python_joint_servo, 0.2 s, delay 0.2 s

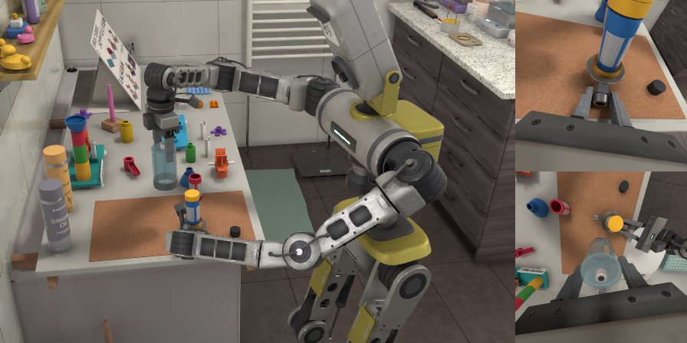R joints 92 48 -73 89 -89 108 -147, 484 -263 250, 1 0 -100, -14 99 0, 63. L joints 51 -8 -53 43 -91 72 -83, 446 -168 18, -31 -76 -58, -93 38 0, 30. Torso joints 456. Base. Camera 809 1097 1015, -34 -79 -51, -92 39 2
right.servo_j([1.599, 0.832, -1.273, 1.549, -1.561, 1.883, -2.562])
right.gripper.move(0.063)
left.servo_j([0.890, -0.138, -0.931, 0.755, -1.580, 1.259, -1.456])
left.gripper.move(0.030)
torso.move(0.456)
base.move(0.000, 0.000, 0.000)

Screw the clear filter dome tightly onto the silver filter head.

right.servo_j([1.687, 0.880, -1.382, 1.804, -1.430, 1.817, -2.749])
right.gripper.move(0.055)
left.servo_j([0.888, -0.141, -0.931, 0.745, -1.580, 1.256, -1.465])
left.gripper.move(0.022)
torso.move(0.459)
